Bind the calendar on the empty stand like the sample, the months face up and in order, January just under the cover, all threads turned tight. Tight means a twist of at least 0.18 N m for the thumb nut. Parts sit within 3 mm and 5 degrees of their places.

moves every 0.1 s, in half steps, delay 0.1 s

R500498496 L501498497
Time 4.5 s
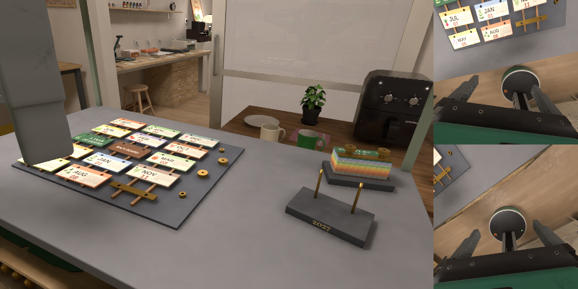C526 R469517291500600500567500425110e509474207 L408532361500600500567500426110e316490369

B503499499
B510498495
B520496491
B530494486
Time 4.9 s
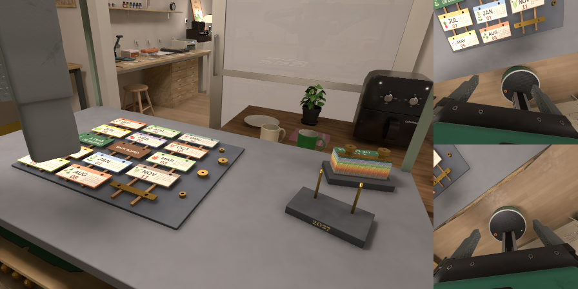C526 R472517291500600500566500425110e511474207 L411532362501600500566499425110e318490371

B538491483
B544489480
R500498496 B549488477
B553488475
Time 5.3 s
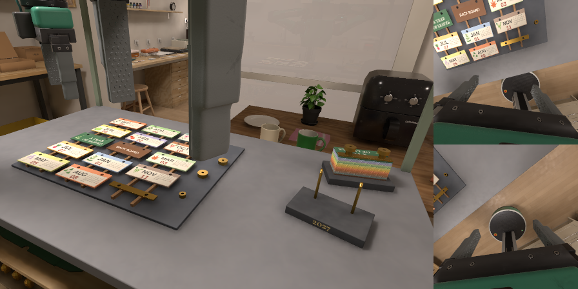C526 R493518294500600500562500421110e524474208 L436532368500600499562500422110e341490381

B553488476
B552488476
B550489477
B546490479
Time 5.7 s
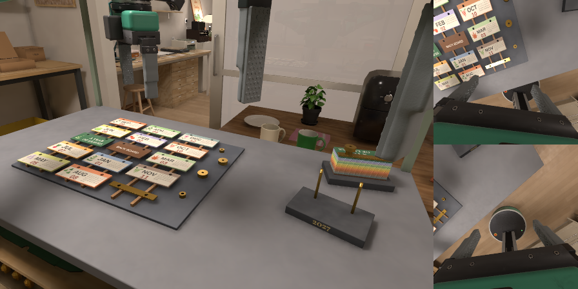C526 R519517296500600500556500417110e544474208 L468532374500600499556500417110e374490394

B539491482
L495496496 B531493485
B521495490
B512497494
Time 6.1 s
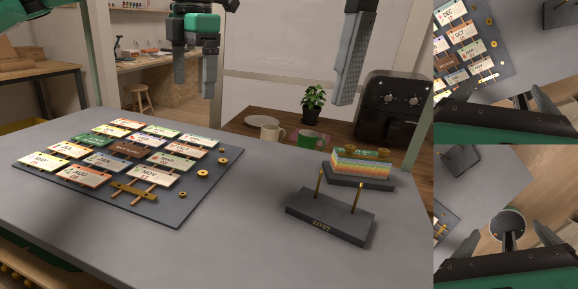C526 R538518296500600500551500414110e559474206 L491532376500600500552500414110e399490402

hold
hold
hold
hold
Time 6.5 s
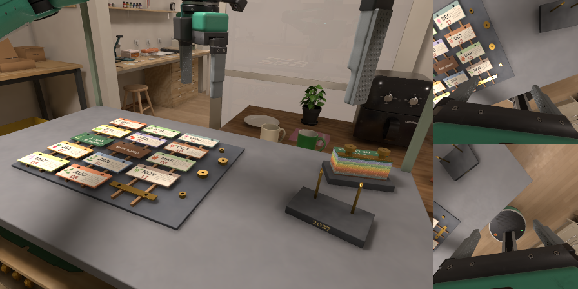C526 R539517295500600500551500414110e561474206 L492532376500600500551500414110e404490403

hold
hold
L498498497
hold
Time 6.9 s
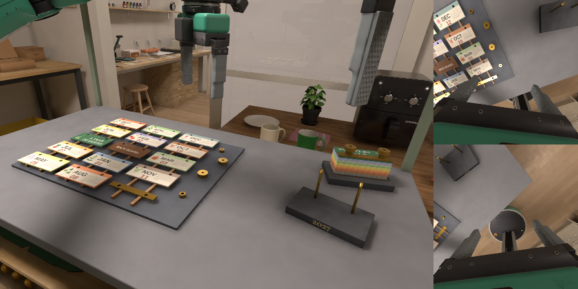C526 R539517295500600500551500414110e562474206 L493532377500600500551500414110e404490403

hold
hold
L493506504500504500462
L482516513500508500500
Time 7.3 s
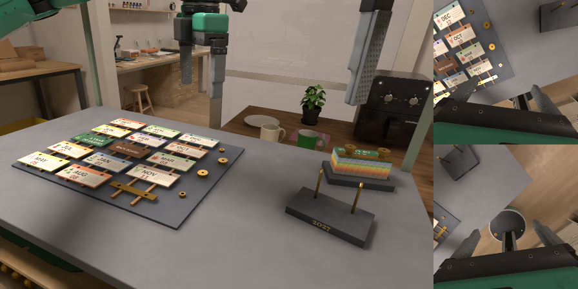C526 R539517295500600500551500414110e562474206 L493532377500600500551500414109e404490403

L466530528500516500500
L453544541500524500500
L440558556500532500500
L433566563500536500500
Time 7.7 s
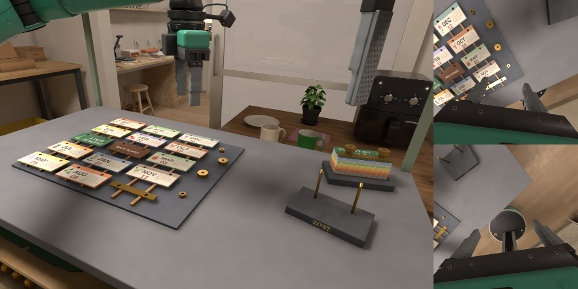C526 R539517295500600500551500414110e562474206 L484541384500600499538499407072e396496404

L429568565502536499500
L429568565502538499500
L429568565501540502500
L431568566501542502500
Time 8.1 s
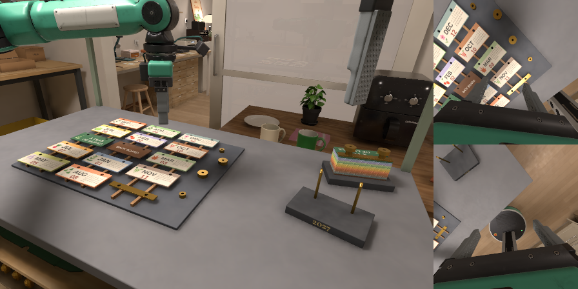C526 R539517295500600500551500414110e562474206 L469556400500600499509499400072e377508402

L431566566502540499500
L429564567502536499500
L426562567500536500500
L429558567500536500500
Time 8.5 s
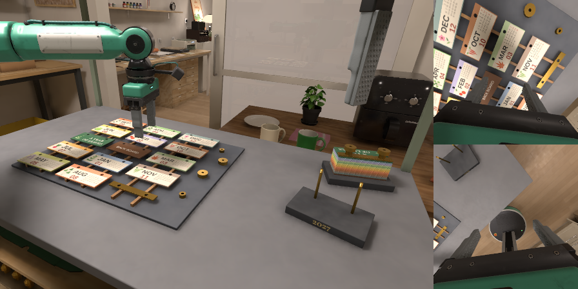C526 R539517295500600500551500414110e562474206 L453572415500600499480499402072e363516396

L436552561503532501500
L444544551503528501500
L460530534500520500500e486510490
L477516519500512500500e495508496
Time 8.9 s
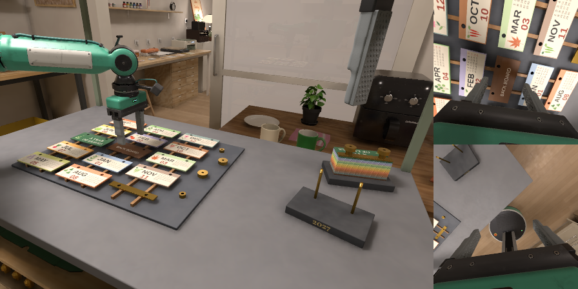C526 R539517295500600500551500414110e562474206 L439583428500600499458499409072e354519391

L491504508e501504497
hold
hold
hold
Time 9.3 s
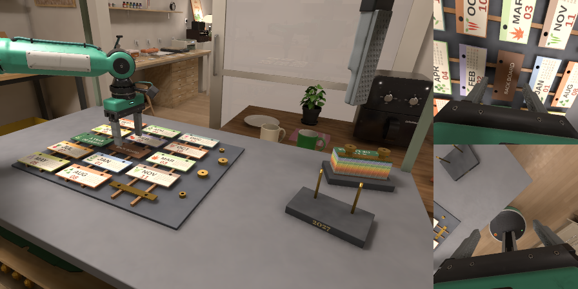C526 R539517295500600500551500414110e562474206 L437585430500600499455499411072e353520390

hold
hold
L500496496
L500494496
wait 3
L498508497502502499500
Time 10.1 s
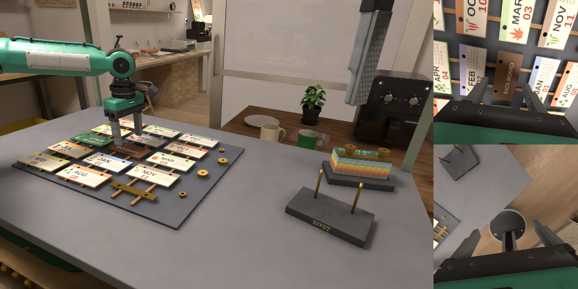C526 R539517295500600500551500414110e562474206 L437584429500600500455499411072e353520390

L498520497
L498530497
L498536497
L498528497
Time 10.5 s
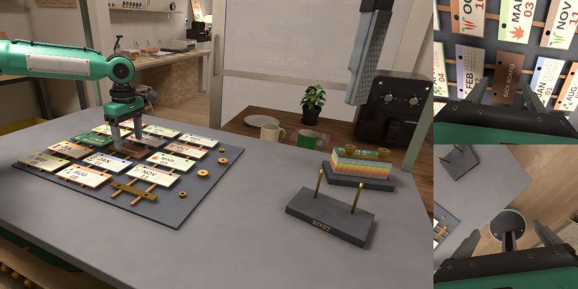C526 R539517295500600500551500414110e562474206 L437589429500600500454500411072e353520390

L499514498
L499504498
hold
hold
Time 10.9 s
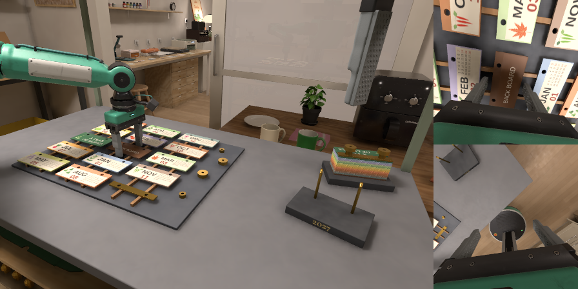C526 R539517295500600500551500414110e562474206 L437593429500600500454500411072e353520391

L498498497500500500474
hold
hold
hold
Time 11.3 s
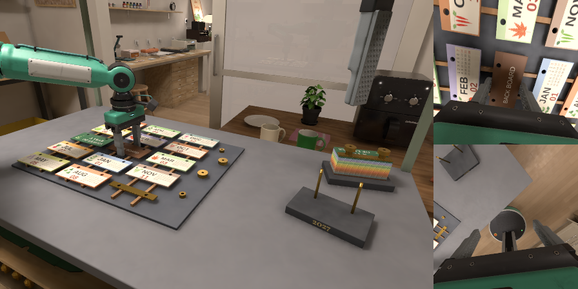C526 R539517295500600500551500414110e562474206 L437593429500600500454500411057e353520391

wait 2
L501484497
L502468496
L513448487
L530432477500502500500
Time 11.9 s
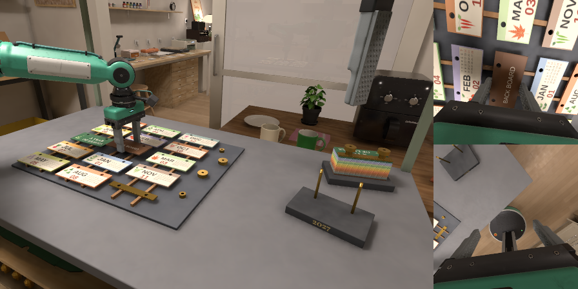C526 R539517295500600500551500414110e562474206 L437590429500600500454500411057e353520391

L556426461
L575430447500504500500
L586438437
L592446436500504500500e576466535
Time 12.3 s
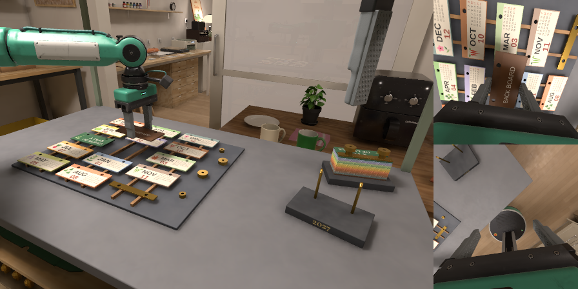C526 R539517295500600500551500414110e562474206 L451574420500600500452500412057e359518394

L596456434500504500500e585458532
L596468431500504500500
L598478430500504500500
L601488428499506498500
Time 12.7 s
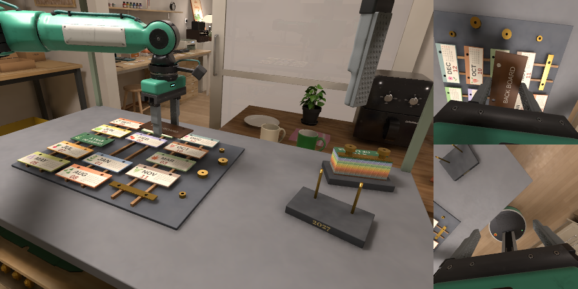C526 R539517295500600500551500414110e562475206 L473566406500600500450500414057e376510402

L602496430499506498500e611468516
L601498428e616468508
L600496429500504500500e620472501
L600496429502506499500e619482495
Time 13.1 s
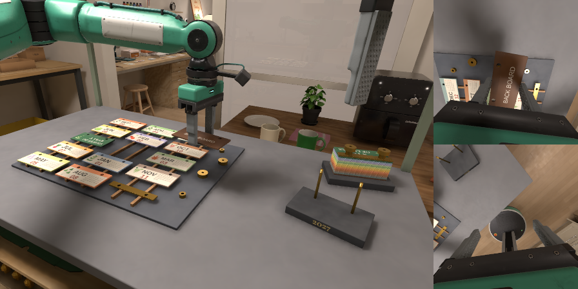C526 R539517295500600500551500414110e562474206 L493565393500600500447500415057e400503405

L602496430e619486487
L602498430499504498500e617486480
L601498428499506498500e620488470
L600498429e614492465
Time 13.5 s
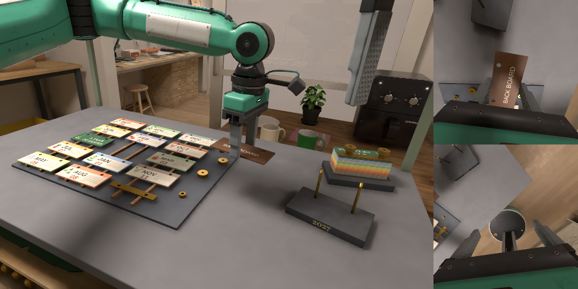C526 R539517295500600500551500414110e562474206 L519565376500600500444500417057e426499403

L601496431502504499500e615498457
L602496430500506500500e612502449
L601498428e610504442
L598498430501504497500e602506437
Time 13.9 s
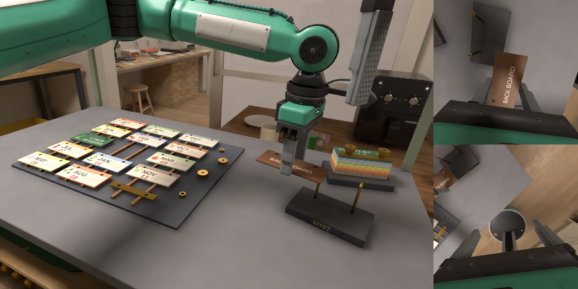C526 R539517295500600500551500414110e562474206 L542565361499600500441499420057e452497394

L589496438501504497500e589508438
L574498449499504498500e575510442
L551498464
L530498479
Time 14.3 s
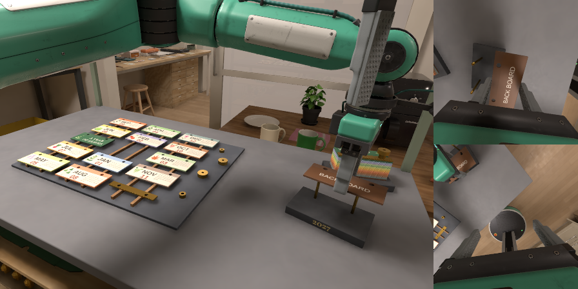C526 R539517295500600500551500414110e561474206 L561565348499600500438499421057e471498381

L512496493
hold
hold
hold
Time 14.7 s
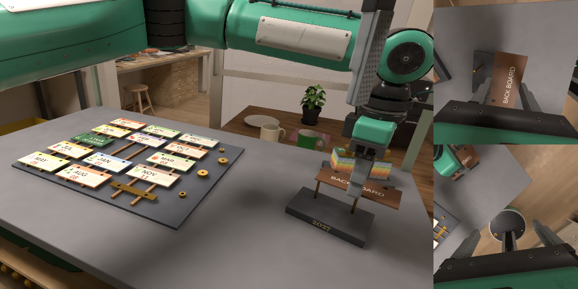C526 R539517295500600500551500414110e561474206 L563565346500600500438500421057e475499378

hold
hold
L497500499
L496500500
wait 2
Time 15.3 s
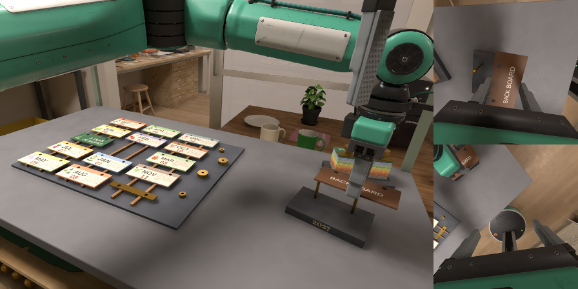C526 R539517295500600500551500414110e561474206 L563565347500600500438500421057e475499378

hold
L498502508
L498506520
L499510536500502500500
L502514548
